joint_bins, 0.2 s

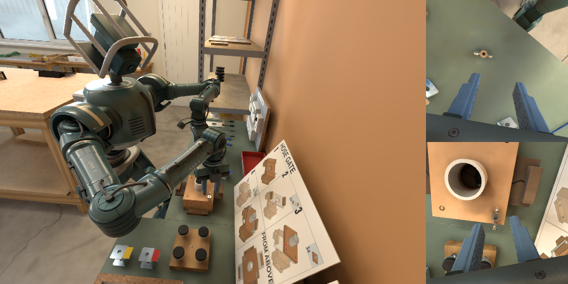R joints 81 38 -76 105 86 -99 124, 443 -141 106, 0 1 -100, 85 53 1, 34. L joints 91 41 -88 132 92 -91 125, 312 117 101, 0 0 -100, -56 83 0, 44. Torso joints 343. Base. Camera 543 -616 606, -18 83 -53, 97 25 6

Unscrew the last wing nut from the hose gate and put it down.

122 128 124 129 120 133 129 78 128 128 128 128 128 128 128 101 128 128 128 128
